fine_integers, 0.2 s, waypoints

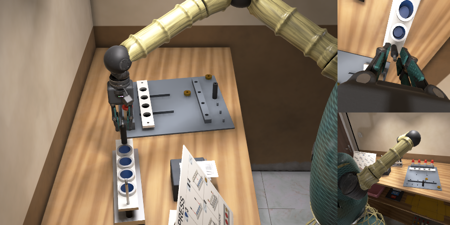R 807 39 156, -2 4 -100, 88 47 1, 27. Base. Camera 200 1129 1088, 31 -75 -59, -93 -37 -2
80667,3900,15634,-15931,-26650,-455,2693,0,0,0

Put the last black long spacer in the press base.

80486,3320,20049,-15935,-26643,-445,2693,16,5,2
